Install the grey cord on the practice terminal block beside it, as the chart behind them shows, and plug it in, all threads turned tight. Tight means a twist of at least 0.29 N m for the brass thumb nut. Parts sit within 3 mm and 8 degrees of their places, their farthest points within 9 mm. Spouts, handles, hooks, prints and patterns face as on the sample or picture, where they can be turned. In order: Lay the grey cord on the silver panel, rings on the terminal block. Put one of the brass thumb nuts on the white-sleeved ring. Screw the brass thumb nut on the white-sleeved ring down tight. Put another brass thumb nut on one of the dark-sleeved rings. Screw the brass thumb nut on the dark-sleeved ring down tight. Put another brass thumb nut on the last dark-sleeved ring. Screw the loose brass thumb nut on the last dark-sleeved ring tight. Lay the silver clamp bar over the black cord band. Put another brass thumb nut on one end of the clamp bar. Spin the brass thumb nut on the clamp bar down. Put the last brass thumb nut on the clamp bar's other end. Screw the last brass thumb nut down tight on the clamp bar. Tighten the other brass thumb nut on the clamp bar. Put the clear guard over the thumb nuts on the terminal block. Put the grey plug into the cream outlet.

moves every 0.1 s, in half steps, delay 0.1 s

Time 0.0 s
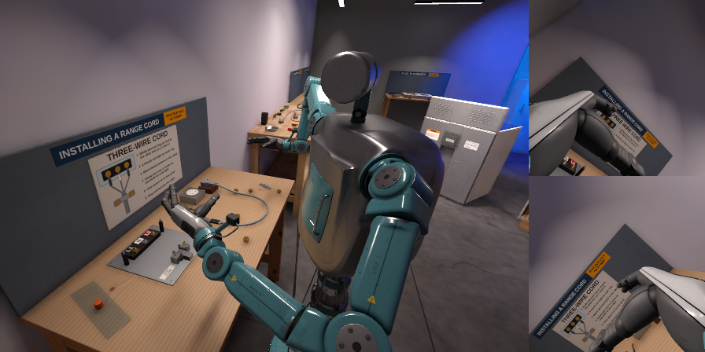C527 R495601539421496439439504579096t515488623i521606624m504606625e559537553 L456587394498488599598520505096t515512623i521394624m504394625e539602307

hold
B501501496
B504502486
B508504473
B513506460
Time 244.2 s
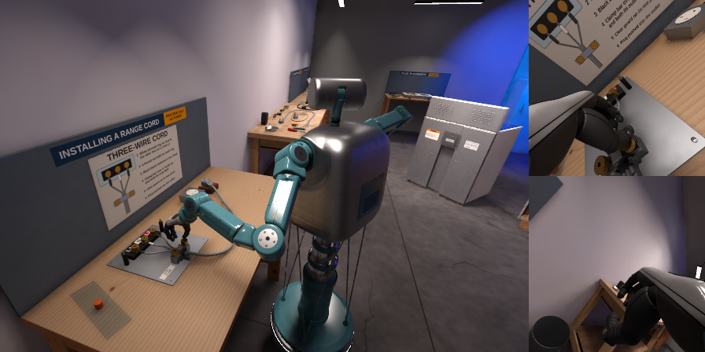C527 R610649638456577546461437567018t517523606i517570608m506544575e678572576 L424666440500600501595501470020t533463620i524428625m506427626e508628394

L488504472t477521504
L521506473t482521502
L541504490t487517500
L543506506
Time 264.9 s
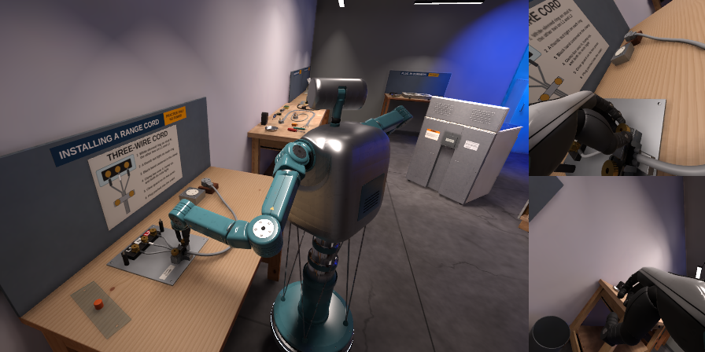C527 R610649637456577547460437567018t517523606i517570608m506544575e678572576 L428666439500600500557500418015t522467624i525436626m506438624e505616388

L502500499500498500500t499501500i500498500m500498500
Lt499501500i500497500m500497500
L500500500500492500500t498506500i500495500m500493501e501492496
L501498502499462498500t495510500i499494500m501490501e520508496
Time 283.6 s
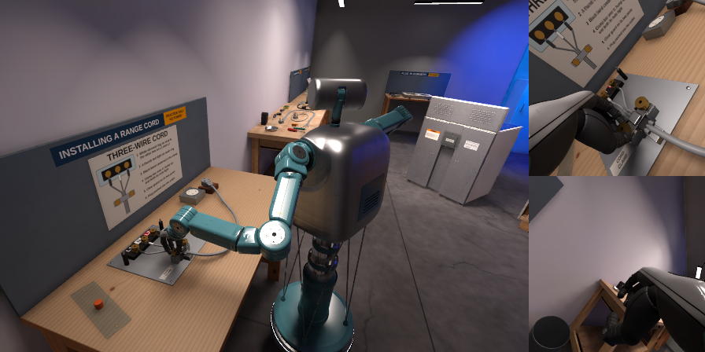C527 R610649637456577547460437567018t517523606i517570608m506544575e678572576 L424666424499600500582501443013t521466624i525435625m506441624e511620388

hold
Lt496480493i497511497m500506497
L502500506499500498500t501500500i499500500m500501500
L502500506499498498500t500501500i500499500m500499500
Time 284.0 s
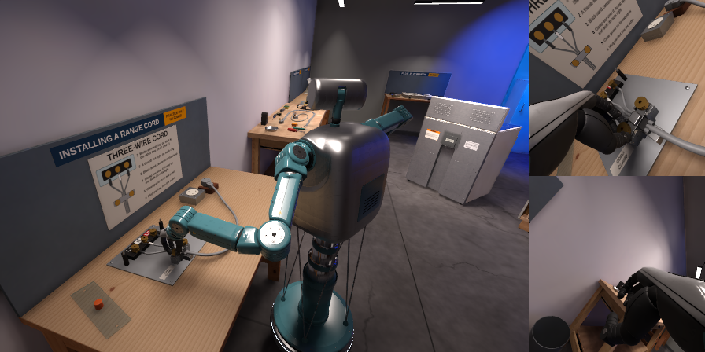C527 R610649637456577547460437567018t517523606i517570608m506544575e678572576 L424666424500600500582501443014t520467624i525434626m506441624e511620388

Lt500501500i501498500m500498500
L503500503500498500500t500501500i501498500m500497500
L503500503500492500500i501497500m500497500
L503500503500462500500t498509499i500493500m500490500
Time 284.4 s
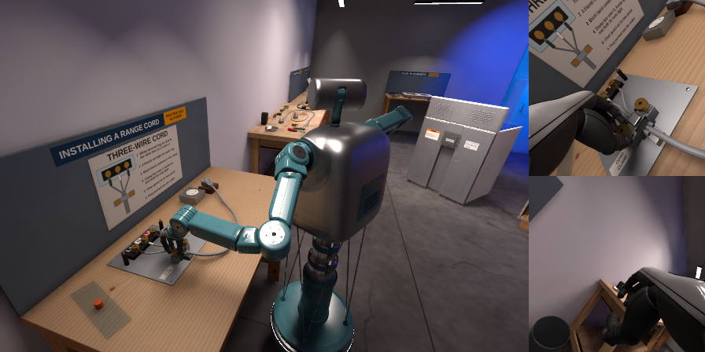C527 R610649637456577547460437567018t517523606i517570608m506544575e678572576 L424666424500600500583500445020t521470625i526432626m506439624e511620388

L503498503499430498500t495510499i499495499m501488500
L502498501500414500500t495507500i498499500m501491501e511540522
L499498502500410500500t497502500m500497501
L499500502500410500500m500501500
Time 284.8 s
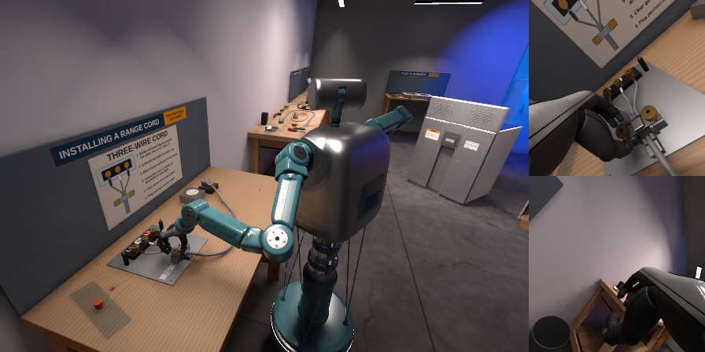C527 R610649637456577547460437567018t517523606i517570608m506544575e678572576 L425666425500600500600500491036t516479624i524428625m507427625e514624390

L498500501500416500500t499499500m500502500
L500500500501444502500m500501500
Lt499498500i500504499m500502500
L499502498498494501500t500496500i500506500m500505500
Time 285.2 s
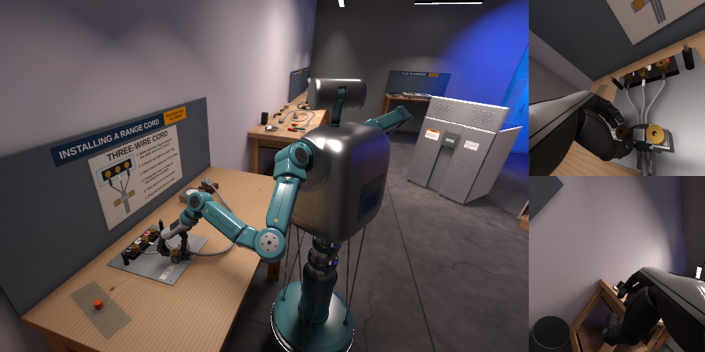C527 R610649637456577547460437567018t517523606i517570608m506544575e678572576 L425666425500600501592500539034t515478624i524429626m506429625e510633397

L499502498
L500500500499498498500t500496500i500504500m500505500
Lt500497500i500506500m500505500
L500500500t500497500i500506500m500505500
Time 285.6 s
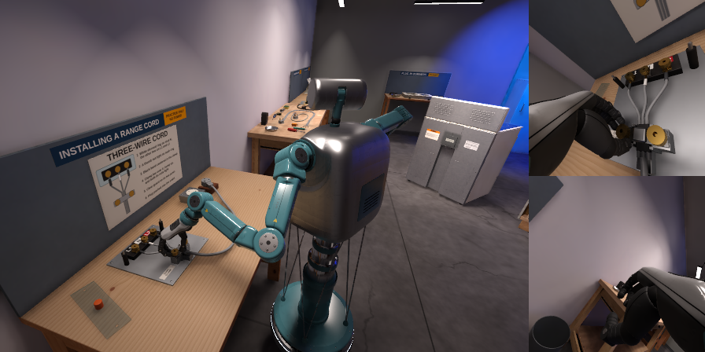C527 R610649637456577547460437567018t517523606i517570608m506544575e678572576 L425666425500600500591500541024t515473624i524435626m506434625e509633398

Lt500496500i500501500m500505500
Li499499499m500505500
Lt500499500m500499500
Lt501487496i498511497m500506497
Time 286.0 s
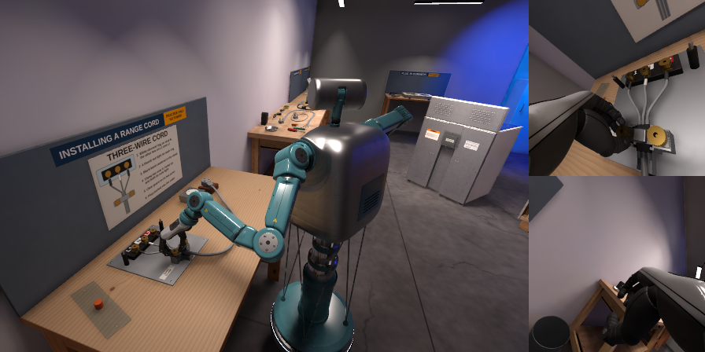C527 R610649637456577547460437567018t517523606i517570608m506544575e678572576 L424666425500600500591500541019t515471624i524435626m506438626e509633398

Lt502476491i498518495m499512494
Lt502474490i498518495m499514494
L500500500500502500500t503471488i497519493m499515493
L500500500500520500500t504468485i496520492m499515492
L502500499500538500500t505464482i496522491m499517491
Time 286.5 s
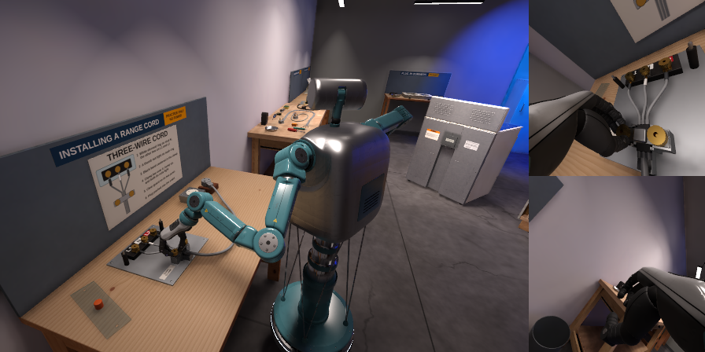C527 R610649637456577547460437567018t517523606i517570608m506544575e678572576 L424666425500600500592500539015t515469624i524438626m506440625e509633397

L502500499500548500500
L500500500500548500500t503465483
L500500500500548500500i498524490m501515492
L500500500500548500500t499468485i498523491m501513493
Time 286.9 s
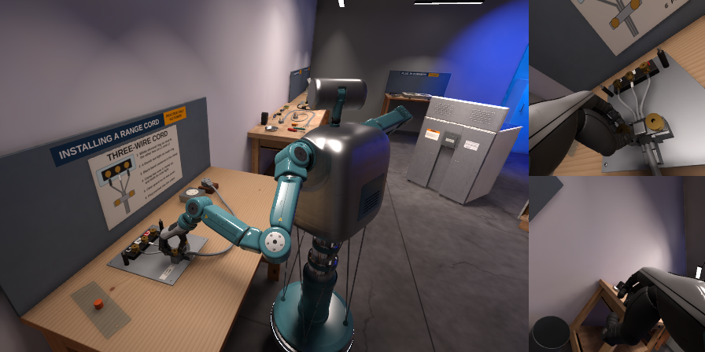C527 R610649637456577547460437567018t517523606i517570608m506544575e678572576 L425666425500600500600500507013t520467623i523436626m504443624e513629394

L500500500502544499500t495475489i498519493m501509495
L501498502502540499500t494471487i496521492m501510495e499470482
L499498502500538500500t493468485i495523491m501511494
L499498504500536500500t493466483i495524490m501512493
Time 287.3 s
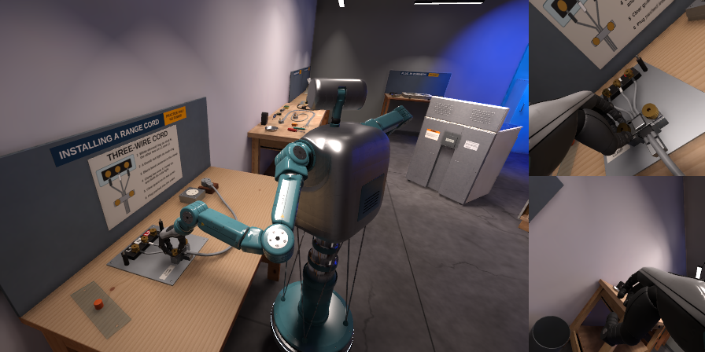C527 R610649637456577547460437567018t517523606i517570608m506544575e678572576 L424666424500600500597500476012t523467623i525437626m505444624e514624390

L501498504500536500500
L502498506500536500500t490467483i497526489
L502498506500536500500m500510494
L502498506502532499500t487467483i495525489
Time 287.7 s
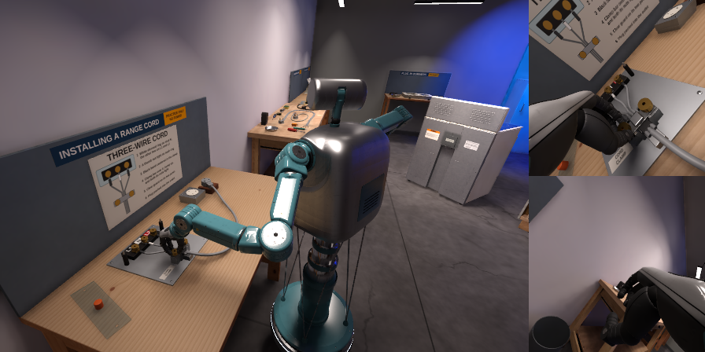C527 R610649637456577547460437566018t517523606i517570608m506544575e678572576 L424666424499600500588501453011t526466623i527437626m506444624e513620388

L502498508501522498500t487467483i492523490
hold
Lt485468484i499527489
hold
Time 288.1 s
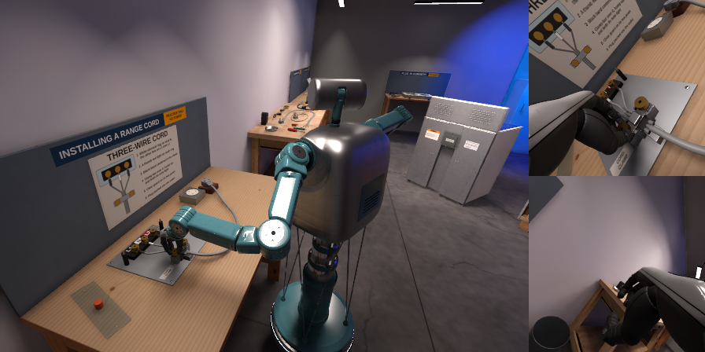C527 R610649637456577547460437566018t517523606i517570608m506544575e678572576 L424666424500600500582501443011t525466623i523435626m505445623e511618387

Lt490474489i498520493m501508496
L504498505500500500500t495491497i499507498m500503498
Lt500501500i499499500m500499500
L504498505501498498500i499498500m500498500
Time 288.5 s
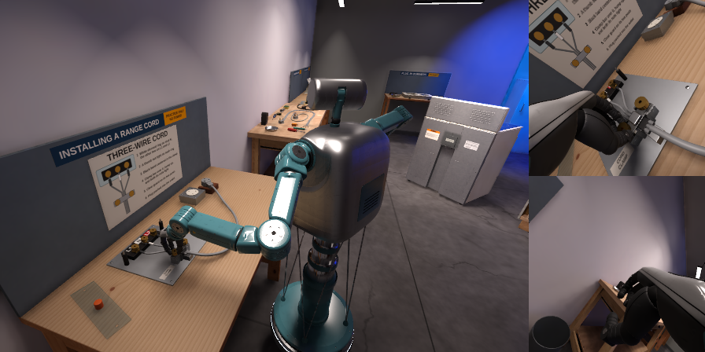C527 R610649637456577547460437567018t517523606i517570608m506544575e678572576 L424666424499600500582501443012t526466623i524435626m505445624e511618387

Lt499502500i499498500m500498500
L502498506499498498500t499502500i499498500m500497500
L502498506500492500500t497506500i499496499m500492500
L502500506500462500500t493511501i500494499m501485501
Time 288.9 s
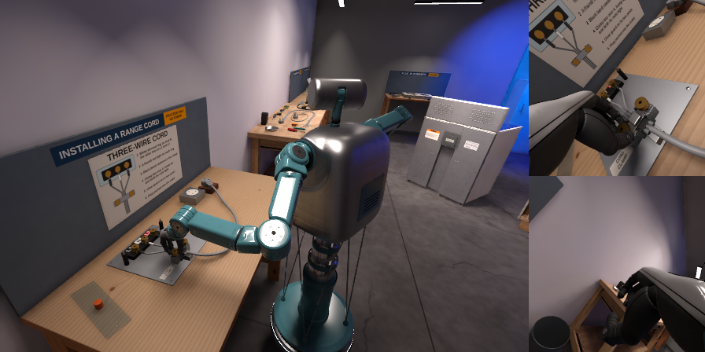C527 R610649637456577547460437567018t517523606i517570608m506544575e678572576 L424666424500600500583500445017t526469623i523432626m504442624e511618387

L504500505499430498500t492508501i501497499m501483501
L503500503499414498500t493504501m502490501
L501500502500410500500m501498501
L499500502501410502500t497500500m501502500
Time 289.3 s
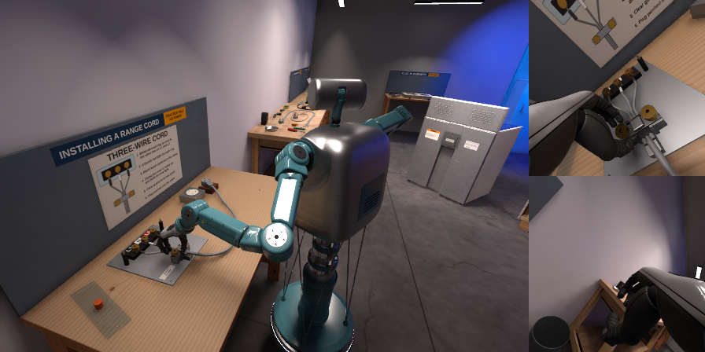C527 R610649637456577547460437567018t517523606i517570608m506544575e678572576 L425666425501600500600499491036t517478624i523428625m506426625e514623389

L498500501501416502500m500503500
L498500501500444500500t499500500
L498500501500476500500t500498500i500502500m500502500
L499500498t500496500i500504500m500504500
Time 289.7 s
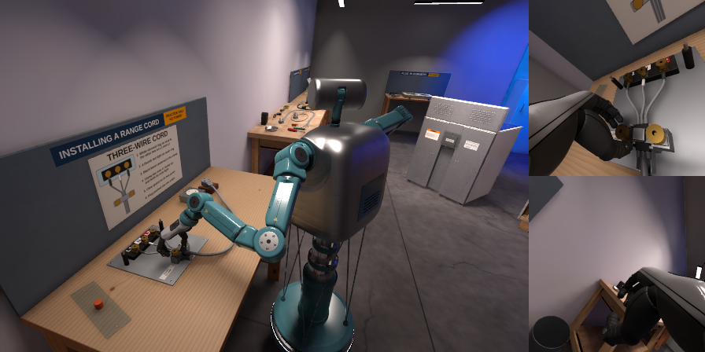C527 R610649637456577547460437567018t517523606i517570608m506544575e678572576 L424666425500600501592500539034t515477624i523428625m506429625e509631396

L501500498498498501500m500504500
Lt500497500i500504500m500504500
L500500500500498500500t500497500i500504500m500504500
L500500500i500504500m500504500
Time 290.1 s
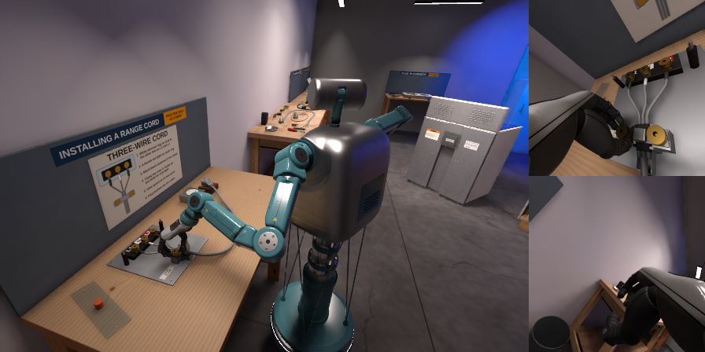C527 R610649637456577547460437567018t517523606i517570608m506544575e678572576 L425666425500600500591500541025t516473624i523433625m506433625e509631396

L500500500500502500500t499497500i500504500m500504500
L500500500500502500500t499497500i500504500m500504500
Lt500501500i500499500m500504500
Lt501494499i500504499m500503499
Lt502478492i499511496m500509495
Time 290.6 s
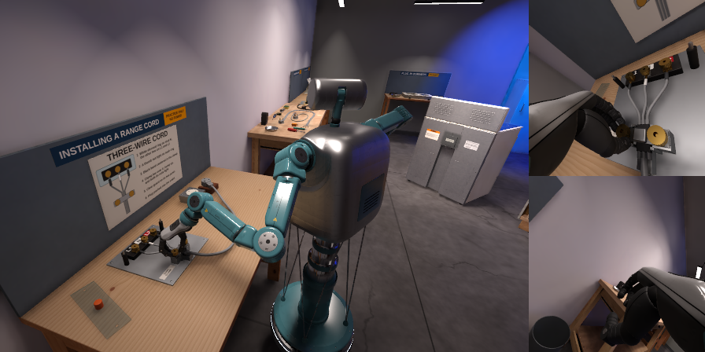C527 R610649637456577547460437567018t517523606i517570608m506544575e678572576 L424666425500600500591500541019t516471624i524437625m506438625e509631396

Lt503471489i498515495m499512494
L501500502500502500500
L500500500500518500500i497514495m499512495
L500500500500538500500
L500500500500548500500t504472489i498516495m500512495
L500500500500548500500t503474490i498515495m500511495
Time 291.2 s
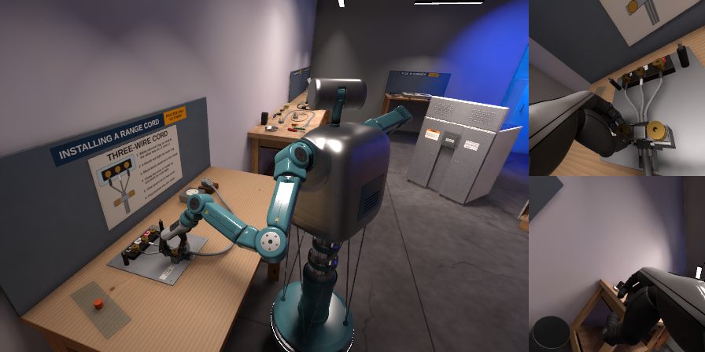C527 R610649637456577547460437567018t517523606i517570608m506544575e678572576 L425666425500600500596500528015t516468623i523437625m505440624e511630394

L498500501500548500500t501471488i498518494m500512495
L499500502500548500500t500468485i497520492m500513493
L499500504500546500500t499464482i497522491m500513493
L501500504502542499500
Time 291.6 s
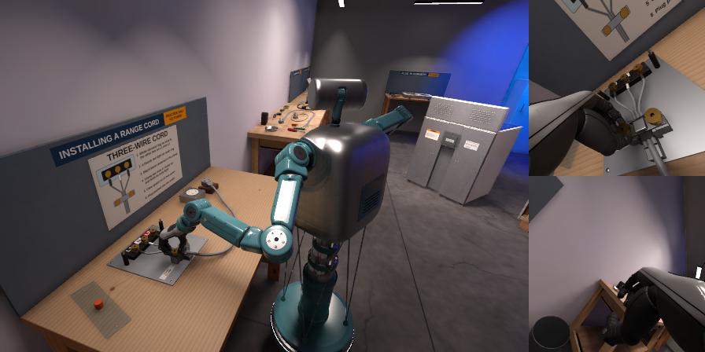C527 R610649637456577547460437567018t517523606i517570608m506544575e678572576 L424666424500600500600500494014t521468624i524436626m506442624e514625390

L502498506502538499500t496465483i497523491
L500498506500536500500t494466483
L500498508500536500500
L502498508500536500500t491466483i498524490m500510494
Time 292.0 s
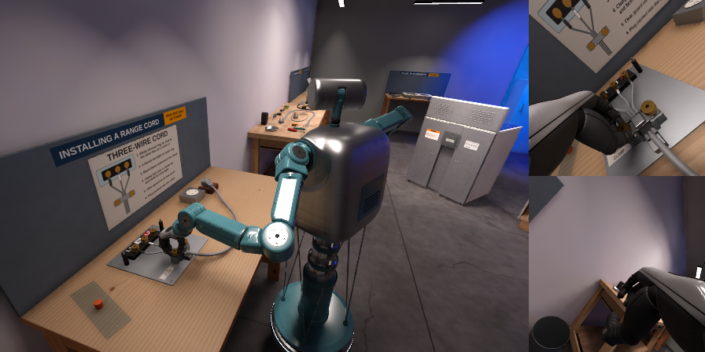C527 R610649637456577547460437566018t517523606i517570608m506544575e678572576 L424667424499600500595501467012t525467623i522435626m506444623e514620388

L502498508499536498500e489504505
L502498508499534498500t489467483
L502498508502522499500
Lt487467483i499525490m499509495
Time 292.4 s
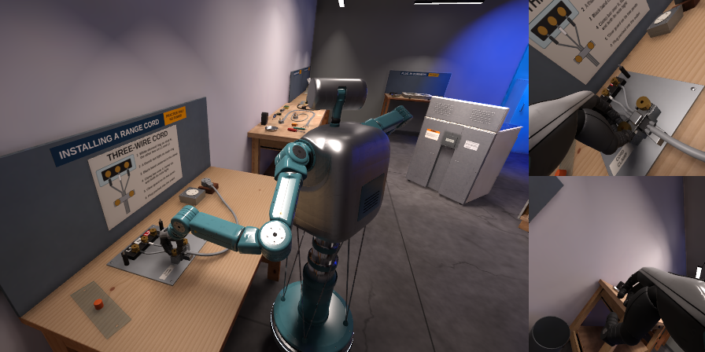C527 R610649637456577547460437566018t517523606i517570608m506544575e678572576 L424667423499600500584501446011t525466623i521435625m506445623e512620388

L505498509499504498500
L504498507499504498500t486467483m500508495
hold
Lt485467483
